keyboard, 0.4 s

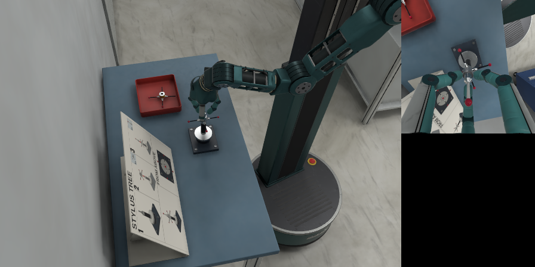R 20 1082 885, 1 100 -1, 79 -1 -61, 26, tips 0 -22 152, 18 11 152, -18 10 152. Base. Camera 1254, 1 81 59, 100 -1 0

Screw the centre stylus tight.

> r1 q25 x16 thumb 0 6 -1 index -6 -4 -1 middle 6 -4 -1
